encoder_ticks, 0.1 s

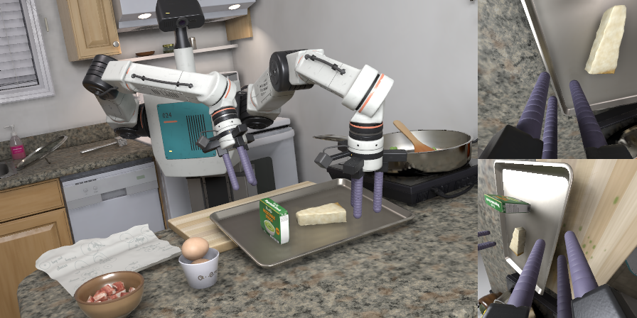R joints 122 -15 73 74 91 66 55, 549 337 102, 32 30 -90, 28 -94 -22, 40. L joints 121 31 -14 36 34 -109 134, 660 620 69, -12 -12 -98, -74 -65 17, 40. Torso joints 667. Camera 1677 731 424, -92 -33 -21, -31 94 -13
3434,1874,2878,2886,3084,2805,2675,40,3420,2395,1894,2457,2436,809,3569,40,667

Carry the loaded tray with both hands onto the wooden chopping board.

3435,1875,2878,2887,3084,2804,2676,40,3358,2412,1920,2357,2475,742,3620,40,667
